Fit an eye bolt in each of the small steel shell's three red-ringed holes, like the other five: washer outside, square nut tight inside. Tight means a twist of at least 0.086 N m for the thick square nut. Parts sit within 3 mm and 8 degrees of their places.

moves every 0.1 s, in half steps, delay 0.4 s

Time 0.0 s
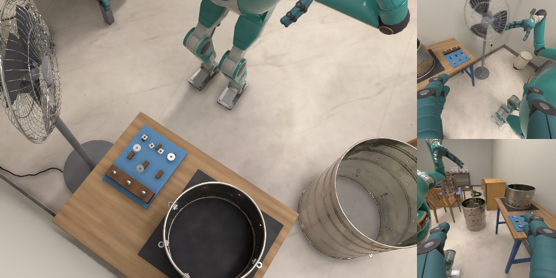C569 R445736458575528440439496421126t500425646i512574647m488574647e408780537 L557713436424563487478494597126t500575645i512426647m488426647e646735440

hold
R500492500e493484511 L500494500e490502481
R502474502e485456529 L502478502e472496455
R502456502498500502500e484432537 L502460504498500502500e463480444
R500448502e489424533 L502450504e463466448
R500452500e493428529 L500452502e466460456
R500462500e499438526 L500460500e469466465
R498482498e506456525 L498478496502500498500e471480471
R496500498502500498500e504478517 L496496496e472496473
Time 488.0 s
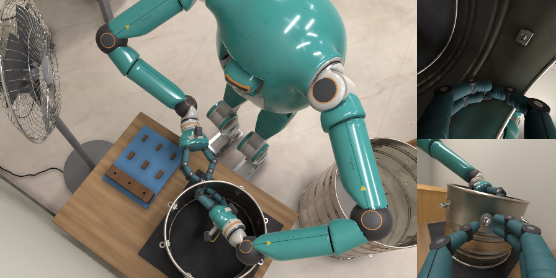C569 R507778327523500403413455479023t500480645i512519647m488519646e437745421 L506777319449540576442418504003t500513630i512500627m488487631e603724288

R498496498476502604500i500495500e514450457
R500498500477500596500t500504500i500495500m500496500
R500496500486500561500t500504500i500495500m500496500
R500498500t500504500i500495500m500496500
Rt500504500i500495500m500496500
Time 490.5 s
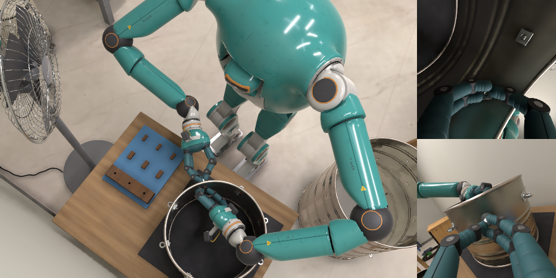C569 R508778327523500403414546480000t500495644i512508647m488499643e440759431 L506777318449540576442418504002t500513630i512500627m488487632e603724288

R500498504504500478500
hold
hold
Rt500516491i500480490m500491495
Rt500506497i500493497m500497498
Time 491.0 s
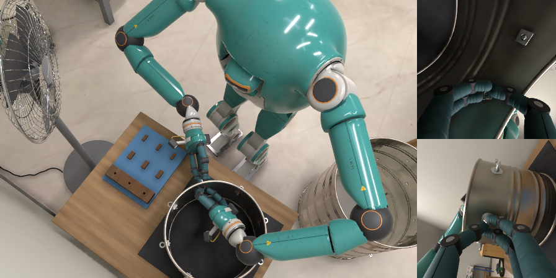C569 R509776327523500403478597495000t500495644i512508647m488499643e446771440 L506777319449540576442418504003t500513630i512500627m488487631e603724288

Rt500499500i500501500m500501500
Rt500498500i500502500m500502500
R500500502t500497500i500503500m500503500
Rt500496500i500503499m500504500
Rt500489501i500511499m500514502
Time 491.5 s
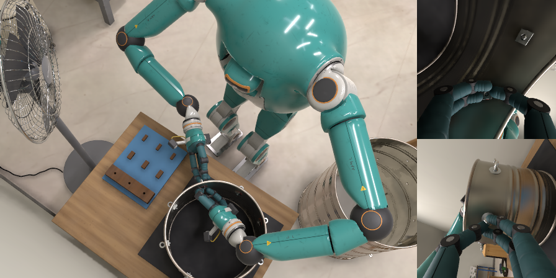C569 R509776327523500403480598495000t500494644i512508647m488499643e446772441 L506777319449540576442418504003t500513630i512500627m488487631e603724288

Rt500489501i500511499m500515503
Ri500507499m500513502
Ri500502499
Ri500499500m500504501
hold
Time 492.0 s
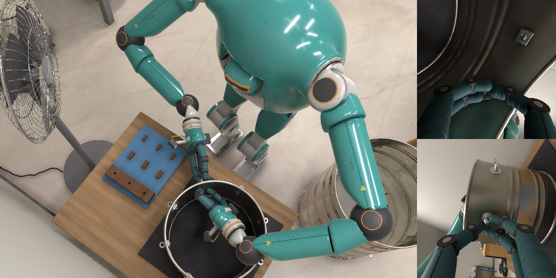C569 R509776327523499403479598495005t500488645i512514647m488506644e446772441 L506777319449540576442418504003t500513630i512500627m488487631e603724288

R500500500499500506500
R498502500490500543500
R498504500480500582500
R496504500476500600500e470444459
R496504500476500602500
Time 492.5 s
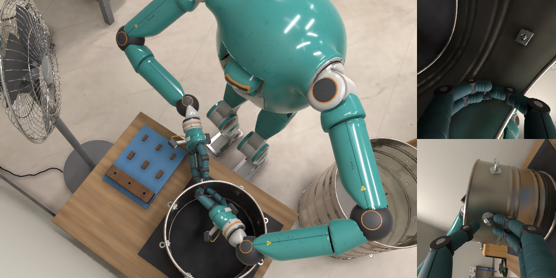C569 R509776327523500403479598495023t500480646i512520647m488519647e446771440 L506777319449540576442418504003t500513630i512500627m488487631e603724288

R496504500476500604500
R496504500476502604500
R496502500476502604500e486446458
R496500500476500602500
R496498498476500604500
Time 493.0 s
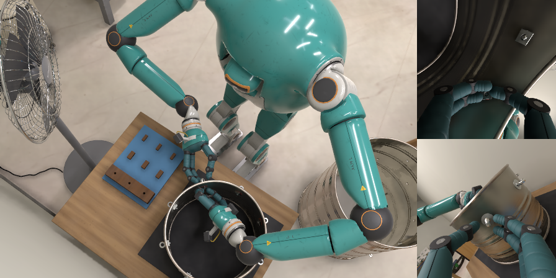C569 R508777327523500403417551480023t500480646i512520647m488519647e439758431 L506777319449540576442418504003t500513630i512500627m488487631e603724288

R496500498476500602500e496448457
R498498500476500602500
R496496500476500604500
R498496500476502604500e508448459
R498496500476502602500t500504500i500496500m500495500
